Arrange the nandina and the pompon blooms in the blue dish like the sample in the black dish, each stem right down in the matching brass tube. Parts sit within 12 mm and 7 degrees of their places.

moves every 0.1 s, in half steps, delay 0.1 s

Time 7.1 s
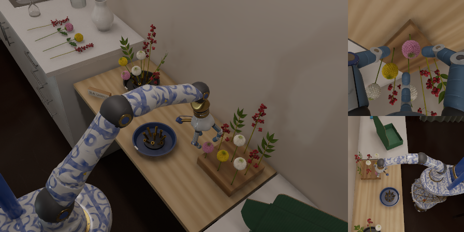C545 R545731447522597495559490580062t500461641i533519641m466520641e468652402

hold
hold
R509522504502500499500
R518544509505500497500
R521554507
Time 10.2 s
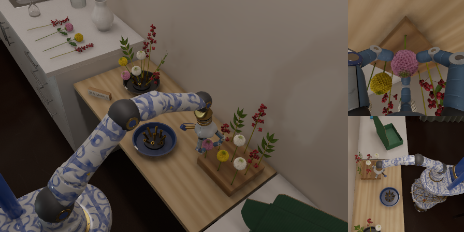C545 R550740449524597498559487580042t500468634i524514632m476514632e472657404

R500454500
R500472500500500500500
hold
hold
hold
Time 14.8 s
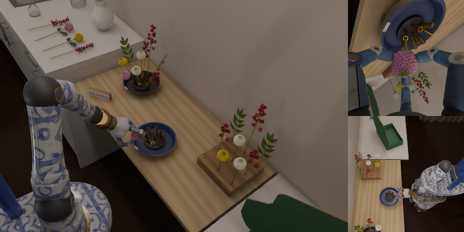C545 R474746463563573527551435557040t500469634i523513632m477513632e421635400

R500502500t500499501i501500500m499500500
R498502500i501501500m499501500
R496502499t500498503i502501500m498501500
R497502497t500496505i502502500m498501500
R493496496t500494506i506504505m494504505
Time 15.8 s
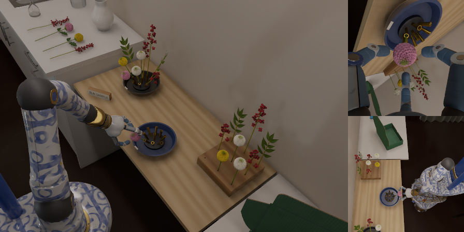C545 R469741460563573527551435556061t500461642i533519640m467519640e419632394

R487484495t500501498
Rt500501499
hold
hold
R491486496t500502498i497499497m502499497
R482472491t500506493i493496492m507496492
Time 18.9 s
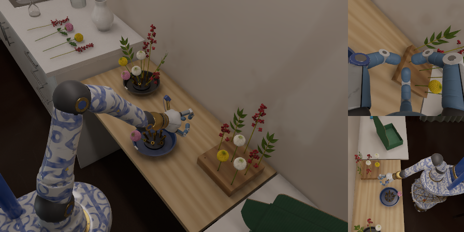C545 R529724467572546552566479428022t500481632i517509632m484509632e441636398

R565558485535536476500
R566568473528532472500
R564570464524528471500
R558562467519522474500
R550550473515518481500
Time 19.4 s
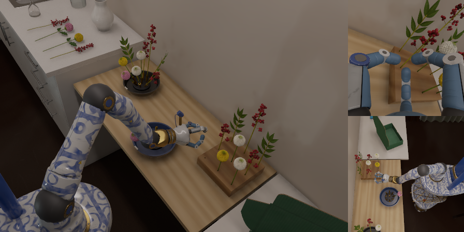C545 R548738462592515536537494407022t500481632i517509632m484509632e453659421

R541534483512514486500
R531520493508508492500
R517510498
hold
hold
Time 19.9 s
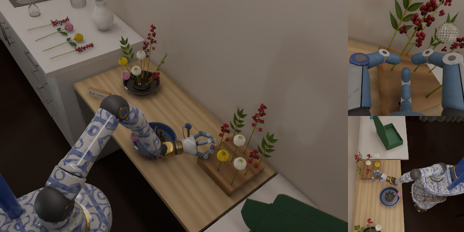C545 R558746458596501527527500404022t500481632i517509632m484509632e461674427

hold
hold
R513500505500502502500
R528500511
R536500513500502502500
R537500509
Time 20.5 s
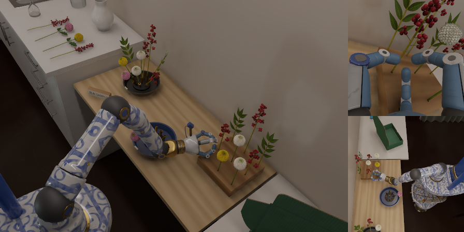C545 R561746459597502526526500403022t500481632i517509632m484509632e462675427

R529500507
R519500505
R510500502
hold
hold
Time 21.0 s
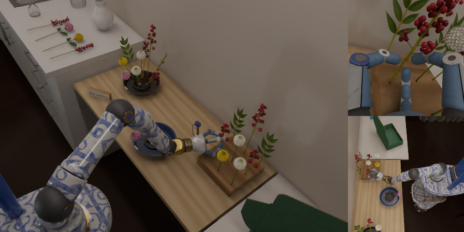C545 R568746461597503526526500403022t500481632i517509632m484509632e465678426

hold
Rt500505500i496498500m504498500
hold
Rt500505500i496498500
Rt500504500i496498500m504498500
Rt500504500i496498500m504498500
Rt500504500i496498500m504498500
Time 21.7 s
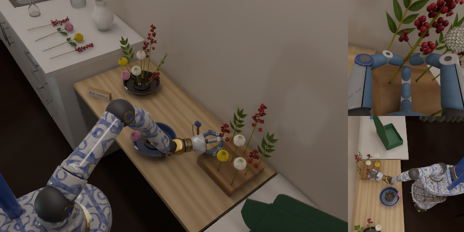C545 R568746461597503526526500403012t500487632i512507632m488507632e465678426

Rt500504500i496498500m504498500
Rt500502500i496498500m504497500
Rt500499500i496497500m504497500
Ri496497500m504497500
Rt500502498i499498498m501498498
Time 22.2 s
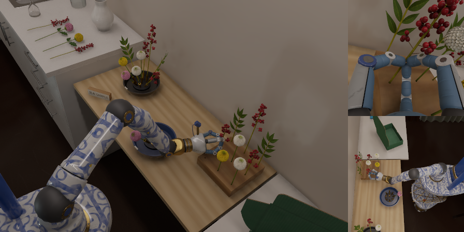C545 R567746461597503526526500403002t500489633i507505633m493505633e465678426

Rt500505497i496497496m504497496
hold
R500498500
R500492500t500504498
R502482500
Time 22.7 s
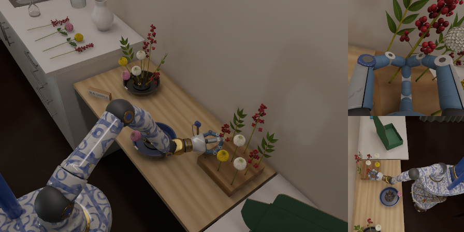C545 R567746461597503526526500403002t500490632i507505633m493505633e465677426

R500470500
R500458500
R500450500
R500450500
R500462500
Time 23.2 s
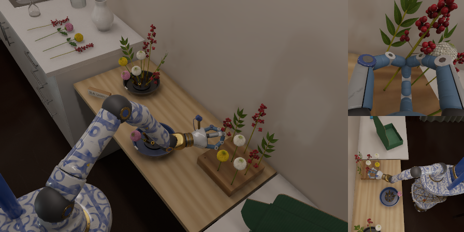C545 R568736461597503526526500403001t500490632i507505633m493505633e463671424

R500482500
hold
R500498500
hold
hold
R490492506498500500500
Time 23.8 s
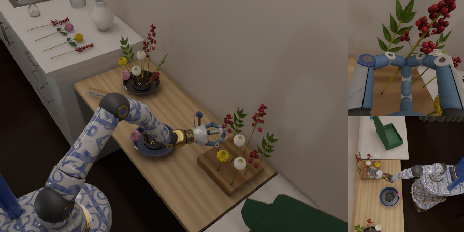C545 R567732461597503526526500403001t500490632i507505633m493505633e462667422

R481482512494500501500
R466478521491500502500e466480506
R452480529489500502500
R437480538487500501500
R427478544485500501500
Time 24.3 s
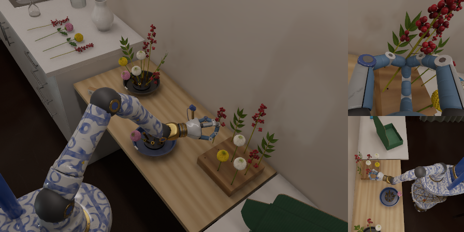C545 R557728468597506525526492404001t500490632i507505633m493505633e452661423

R417478552483500502500
R408480556483502502500
R406484557483500502500
R408488558485498503500
R417496552485496501500
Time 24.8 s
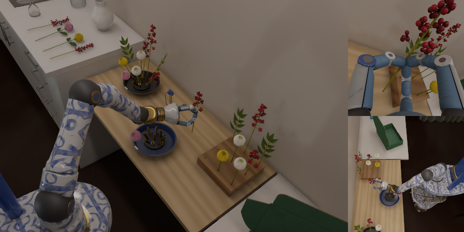C545 R534723481596511525526479406001t500490632i507505633m493505633e440656424

R422504549485496501500
R422510549486498499500
R420512550488498497500
R420516548488498497500
R423518545488500497500
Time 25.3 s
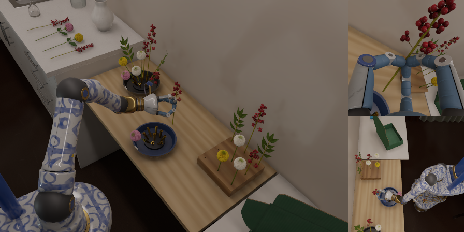C545 R512725494596513526529467410001t500490632i507505633m493505633e429657427

R433518537491500496500
R445518530495500497500
R463518518496500499500t500505498i495496496m505496496
R475518508496500499500
R487510503
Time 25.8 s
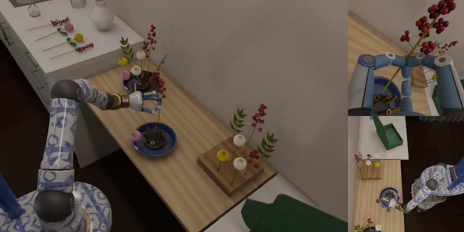C545 R496731502596513524527460413001t500491633i507505633m493505633e422664432

hold
hold
R502500500
hold
R500506498500500502500
R501516494499502504500
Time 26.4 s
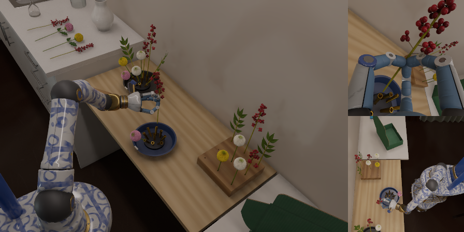C545 R496732502596513524527459413001t500491633i507505633m493505633e422665432

R500524490497502503500
R499526487e492510506
R499528485500500502500
R497532485498500501500
R497532487
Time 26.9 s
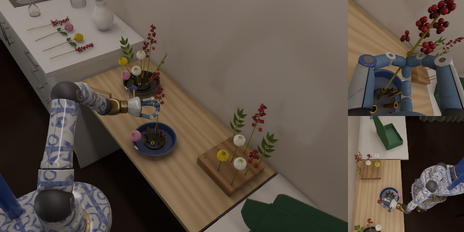C545 R496739499596515523528459413001t500491633i507505633m493505633e421667434

R498528489498502501500
R500520492498502501500
hold
hold
R500500500
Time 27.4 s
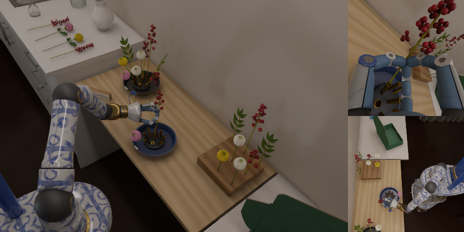C545 R496744497596516522527457414001t500491633i507505633m493505633e421670435

hold
Rt500503498i496497496m504497496
R498500500t500498499i502500498m498500498
Rt500492500i507503499m492503499
R500500498t500490501i509504500m491504500
Rt500492501i508504501m492504501
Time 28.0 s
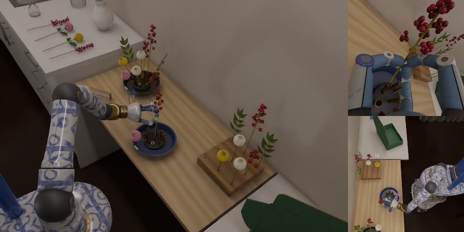C545 R495744497596516522527457414010t500486632i510506632m489506632e421670435

Rt500497500
R500500500
hold
hold
R484496496
R469494492
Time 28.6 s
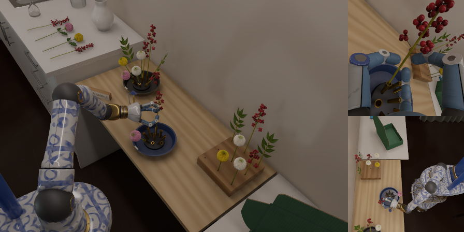C545 R495744497596516522527457414022t500481633i517510633m483509633e421670435

R457490491
R453488489
R459478482502504499500
R471466474502508499500
R490454467504512501500
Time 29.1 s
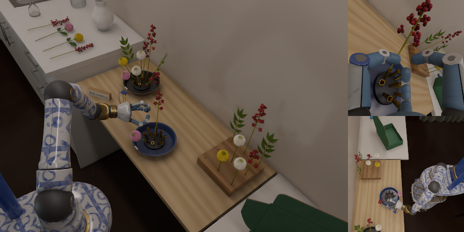C545 R484740493596516521526458413022t500481633i517510633m483509633e416666432

R506446458506514501500
R526450453508514502500
R545460451508514500500
R566474448510514500500
R583486446512516501500
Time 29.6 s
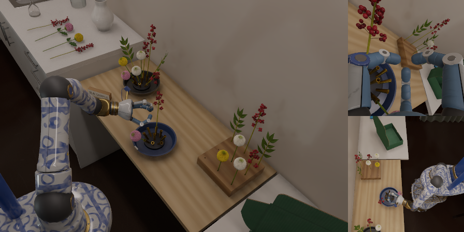C545 R491728481598516511516464408022t500481633i517510633m483509633e418655425

R599498448515516499500
R609506450515518497500
R614512454517522496500e543526519
R615514458520526493500
R614520462521530491500
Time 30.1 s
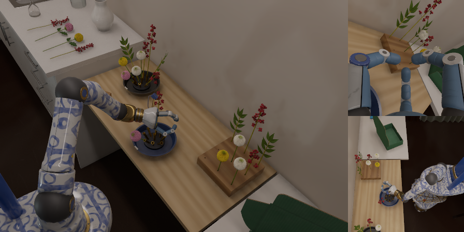C545 R523729466599513492495480402022t500481633i517510633m483509633e432659427

R614528464521532489500
R614534464515530487500
R610540463510524486500
R602540463507518489500
R591536465504514491500
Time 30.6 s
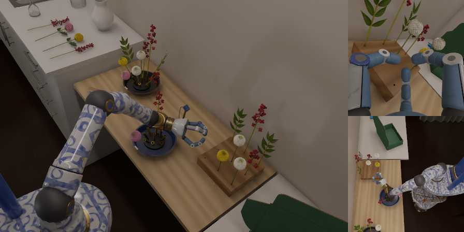C545 R550737457595505470470494405022t500481633i517510633m483509633e447675434

R577526470501510494500
R564520474501506496500
R548512481500504498500
R534506488
R518502494
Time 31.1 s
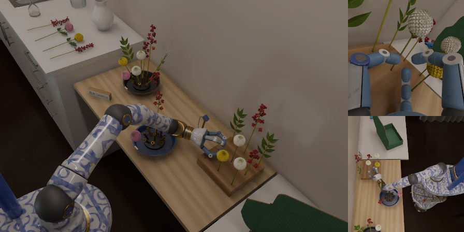C545 R568743449592502462462497408022t500481633i517510633m483509633e461690433

R505500497
hold
hold
R512500493500500498500
R528502486
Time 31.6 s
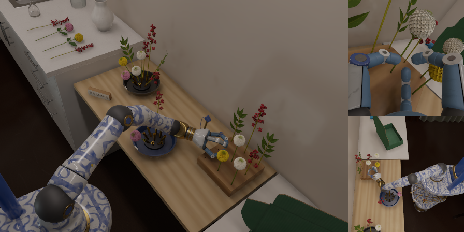C545 R570743449593502462462497407022t500481633i517510633m483509633e463690432

R535502482
R535500484
R528500488
R520500493
hold
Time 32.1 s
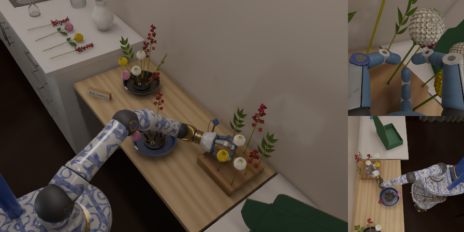C545 R578743445593501462462498407022t500481633i517510633m483509633e468694430

R502498499
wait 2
R500500500t500503500i498499500m503499500
Rt500506500i496497500m504498500
Rm504498500
Rt500504500i496497500m504497500
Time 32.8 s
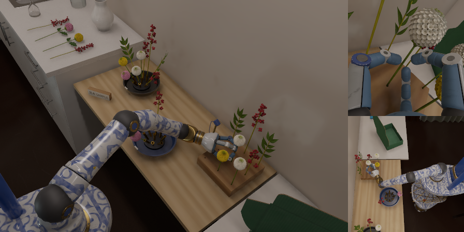C545 R579743444593501462462498407018t500484633i515509633m485509633e468694430

Rt500504500i495498500m504497500
Rt500504500i495498500m504497500
Rt500504500i495498500m505498500
Rt500505500i495497500m505498500
Rt500499500i495497500m505497500
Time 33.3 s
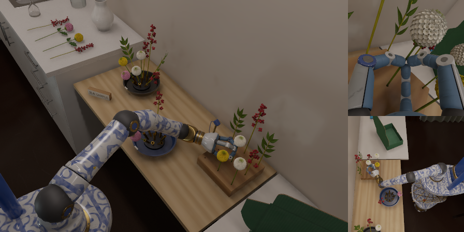C545 R579743444593501462462498407004t500490633i509506633m491505633e468694430

Rt500501499i498498498m502498498
Rt500503497i496497495m504497495
Rt500505496i495497494m505497494
Rt500505497
R500498500
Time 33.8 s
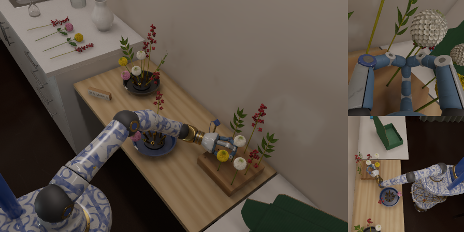C545 R579743444593501462462498407001t500491632i507505633m493505633e468694430

R500494500
R500486500
R500478500
R500466498
R500454498
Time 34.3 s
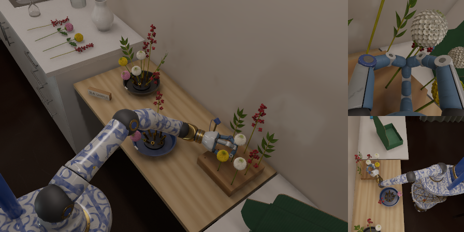C545 R579740445593501462462498407001t500491632i507505633m493505633e468692429

R500450500
R500454500
R500472500
hold
R500498500
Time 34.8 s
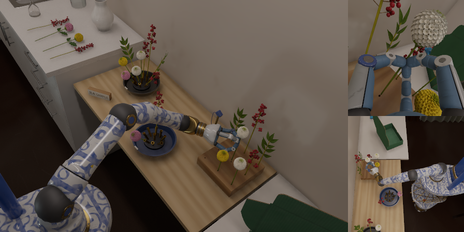C545 R579729444593501462462498407001t500491632i507505633m493505633e467684428

hold
R498496500
R497486503500496500500e487486501
R497470512500488502500e480468499
R492456523499480506500
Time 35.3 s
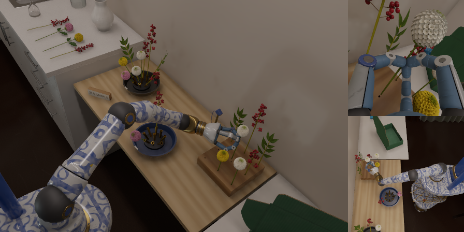C545 R579727445594501465465498406001t500491632i507505633m493505633e466682428

R490442534498472508500
R487428544498462510500
R485418552495454511500
R484408558495448513500
R485402562492444515500
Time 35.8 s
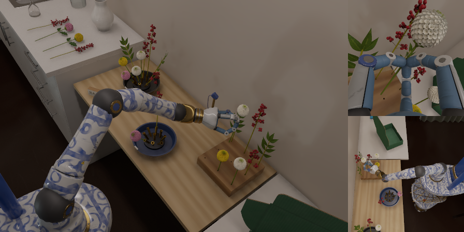C545 R576709458600509497498492400001t500491632i507505633m493505633e457663422

R489402555492442515500
R491406543493442513500
R497418520496448507500
R502432499499454504500
R501444480502458499500
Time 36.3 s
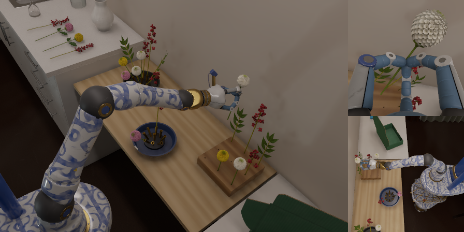C545 R573685469588519544546488412001t500491632i507505633m493505633e455643402

R496452464508462494500
R484462457517462488500
R470474456524460485500
R446488458531458483500
R427502464535456482500
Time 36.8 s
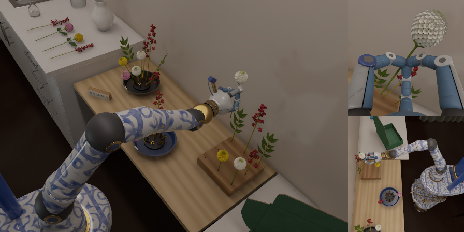C545 R568676460569505572572492431001t500491632i507505633m493505633e466638371

R408522471537456484500
R397538477536460488500
R394550480531468489500
R395558485525476492500
R400562488522480495500
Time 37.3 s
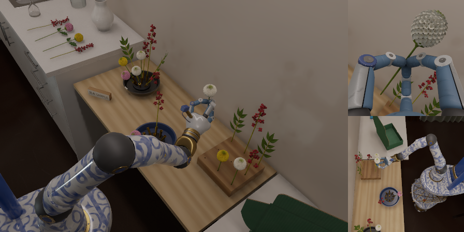C545 R540684453541475588590498457001t500491632i507505633m493505633e473641358

R402566488519484497500
R404572489515488497500
R405574491513492497500
R407576494513492499500
R408578496512492501500
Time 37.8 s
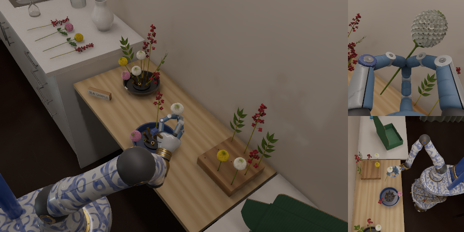C545 R513704450530462588595501468001t500491632i507505633m493505633e485653357

R417576496510494500500
R426572498508496500500
R440564502506496499500e546598515
R453556505506496499500e541600493
R470544505504496501500e529586482
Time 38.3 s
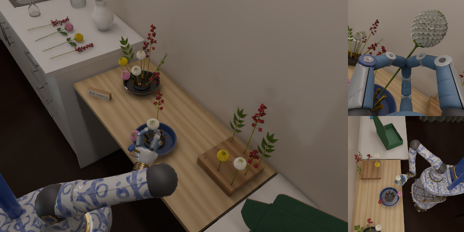C545 R492723450526456586596504473001t500491632i507505633m493505633e501678363

R485534504502496500500e517556490
R493520504
hold
hold
hold
hold
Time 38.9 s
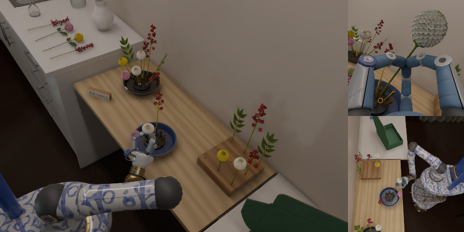C545 R489729451524455586597504475001t500491632i507505633m493505633e505691361

R505506495499500498500
R510514494499502498500
R507516498
R503518505
R502520509
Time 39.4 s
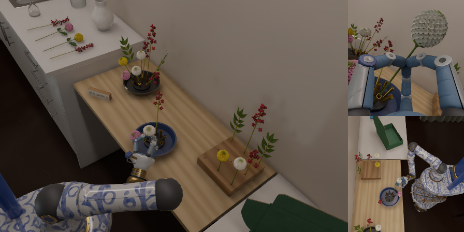C545 R490732451525455586597503474001t500491632i507505633m493505633e505692361

R502524511
R501528513
R503530513502500499500
R502528511
R500524508502500500500
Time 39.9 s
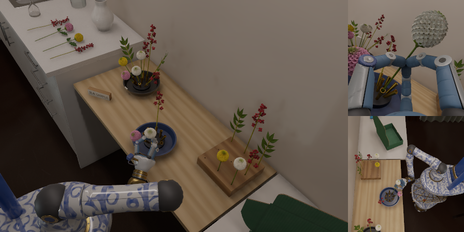C545 R490739454524454585597503474001t500491632i507505633m493505633e506700364

R499514504
R500504500
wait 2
R502500500m505496496
Rt500501498i499498497m502498497
Rt500494500i505501499m495502499
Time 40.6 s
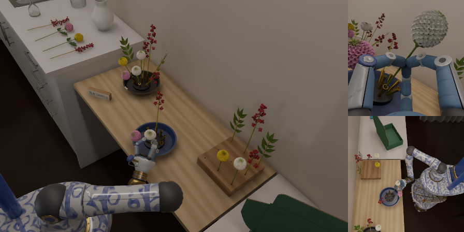C545 R491742455524453585597503474001t500491632i507505633m493505633e507704366

R500500500t500490500i509504500m491504500
Rt500490502i510505501m490505501
Rt500495501m494503501
Ri503501500
hold
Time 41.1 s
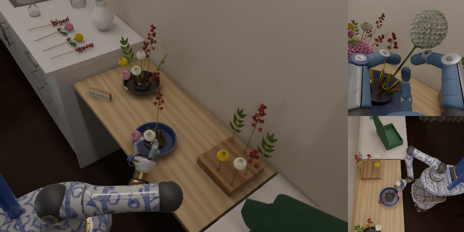C545 R491742455524453585597503474021t500481633i516509633m484509632e507704366

R499500498
R497506489e501516480
R493512478e505528462
R490516467e501526463
R493516463e500514475
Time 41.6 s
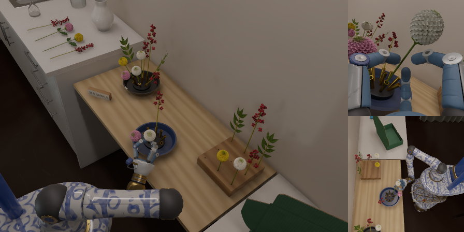C545 R490744451525454585596503474022t500481633i517509632m484509633e507707362

R507510471498502501500
R523500483493504504500
R541492492488504505500
R558486498486504507500
R574480502482506508500
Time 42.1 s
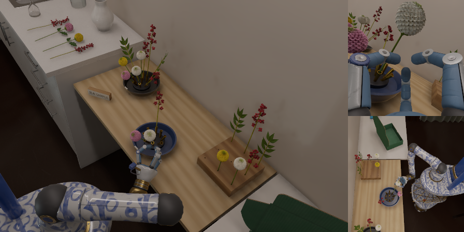C545 R496745446528460587596505471022t500481633i517509632m484509633e507704355

R585476504479508509500
R593474506477508511500
R595478509474508512500
R584482510474508514500
R571490513476508515500
